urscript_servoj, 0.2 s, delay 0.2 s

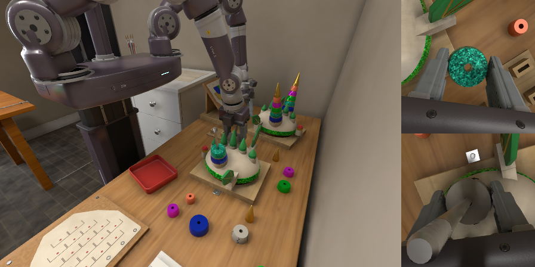R joints -43 55 24 76 30 15 110, 387 162 886, 4 22 -97, 100 -9 2, 54. L joints 54 43 51 77 65 31 18, 336 394 862, 33 -33 -88, -71 -71 0, 47. Torso joints 828. Base. Camera 606 -400 1251, -48 71 -51, 84 54 -3
servoj([-0.7571, 0.9621, 0.4232, 1.3346, 0.5276, 0.2692, 1.9188]) # right
rq_move(108) # right
servoj([0.9450, 0.7505, 0.8872, 1.3415, 1.1355, 0.5384, 0.3162]) # left
rq_move(128) # left
set_torso([0.828])
set_base([0.000, 0.000, 0.0000])

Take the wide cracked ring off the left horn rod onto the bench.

servoj([-0.7896, 0.8438, 0.3241, 1.4384, 0.3632, 0.3632, 2.1201]) # right
rq_move(134) # right
servoj([0.9459, 0.7491, 0.8879, 1.3425, 1.1357, 0.5385, 0.3151]) # left
rq_move(155) # left
